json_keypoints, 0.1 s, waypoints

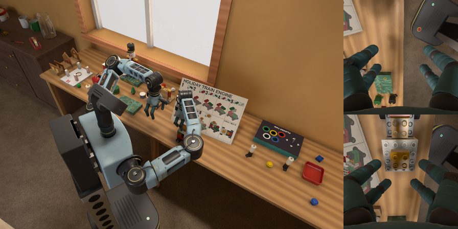R 484 33 133, -1 0 -100, -91 -41 1, 58, tips 19 -38 131, 19 36 131, -19 25 129, -19 -25 130. L 353 121 231, 0 1 -100, -91 -41 -1, 70, tips 18 44 131, 19 -43 131, -19 -43 131, -19 43 131. Base. Camera -69 -684 1163, 38 57 -73, 85 -53 3
{"right": {"points": [485.1, 33.9, 253.3, 519.7, 49.3, 132.9, 448.5, 17.4, 133.6], "thumb": [19.0, -38.2, 131.1], "index": [18.6, 36.0, 131.1], "middle": [-18.6, 24.8, 129.5], "ring": [-18.6, -24.9, 129.8]}, "left": {"points": [352.5, 120.5, 350.7, 311.8, 102.7, 230.4, 394.3, 139.8, 230.9], "thumb": [18.5, 43.5, 130.8], "index": [18.6, -43.1, 130.8], "middle": [-18.6, -43.1, 131.2], "ring": [-18.6, 42.6, 130.9]}, "base": [0.0, 0.0, 0.000]}

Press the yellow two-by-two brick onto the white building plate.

{"right": {"points": [464.9, -0.1, 303.3, 511.1, 20.5, 182.4, 414.7, -21.7, 184.2], "thumb": [18.9, -50.3, 130.9], "index": [18.6, 51.2, 130.7], "middle": [-18.6, 49.4, 131.3], "ring": [-18.6, -49.4, 131.6]}, "left": {"points": [352.9, 119.5, 350.3, 312.0, 101.8, 230.0, 394.8, 138.9, 230.6], "thumb": [18.5, 43.3, 130.8], "index": [18.6, -43.5, 130.9], "middle": [-18.6, -42.9, 130.8], "ring": [-18.6, 43.0, 130.8]}, "base": [0.1, -0.8, 0.000]}
